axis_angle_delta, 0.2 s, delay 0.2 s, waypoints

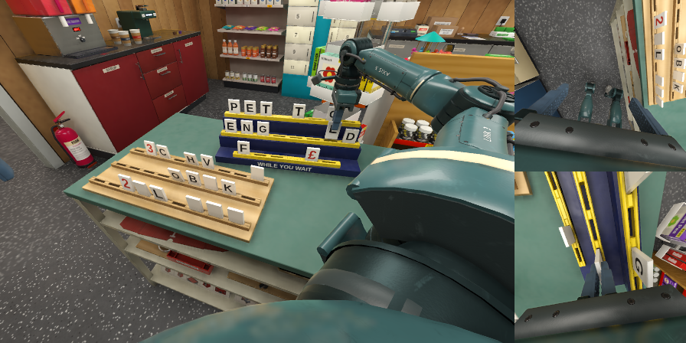R 352 -646 150, 0 0 -100, 61 -80 0, 6. L 448 106 307, 0 0 -100, 0 -100 0, 110. Base. Head -43 41. Camera 91 -57 471, 55 -51 -66, -68 -73 0

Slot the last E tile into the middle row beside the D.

right position: -0.1 0.0 -1.2; rotation: -0.14 0.38 0.91 0.7; gripper: 0.0
base: 0.0 0.0 0.0
head: 0.3 -0.1
